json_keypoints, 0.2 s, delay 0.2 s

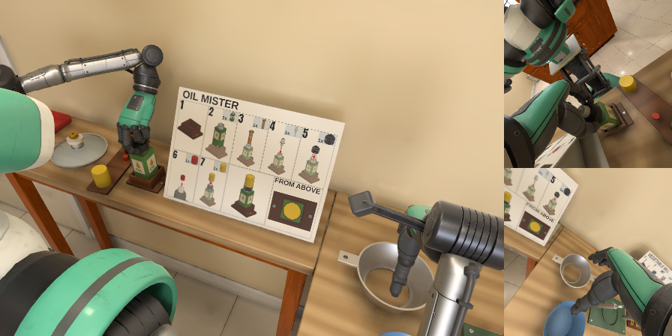R 352 -510 246, 0 0 -100, 100 0 0, 96, tips 15 -12 123, 21 106 124, 4 106 125, -13 107 122, -28 104 102. L 485 137 142, 1 -2 -100, 100 6 1, 37, tips 15 -16 125, 24 -68 125, 6 -68 125, -10 -43 56, -22 -42 51. Base. Camera -27 -414 705, 67 30 -68, 43 -90 3
{"right": {"points": [352.3, -510.1, 365.6, 294.3, -510.1, 245.6, 410.3, -510.1, 245.6], "thumb": [14.9, -12.0, 123.1], "index": [21.1, 105.6, 124.2], "middle": [3.9, 106.3, 125.3], "ring": [-12.6, 106.7, 121.6], "little": [-28.2, 104.3, 102.2]}, "left": {"points": [483.9, 139.7, 261.7, 513.5, 139.1, 142.0, 456.8, 135.4, 141.5], "thumb": [15.2, -16.2, 124.5], "index": [24.3, -67.7, 125.3], "middle": [6.4, -68.3, 125.3], "ring": [-10.2, -43.3, 55.7], "little": [-21.9, -42.1, 50.8]}, "base": [0.0, 0.0, 0.000]}

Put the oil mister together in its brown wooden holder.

{"right": {"points": [352.5, -510.2, 365.5, 294.5, -510.2, 245.5, 410.5, -510.2, 245.5]}, "left": {"points": [485.5, 138.0, 260.4, 508.0, 138.1, 140.5, 464.2, 135.0, 140.4], "thumb": [15.2, -16.7, 124.5], "index": [24.3, -67.8, 125.3], "middle": [6.4, -68.3, 125.4], "ring": [-10.5, -42.8, 56.0], "little": [-21.5, -42.0, 51.0]}, "base": [0.0, -0.1, 0.000]}
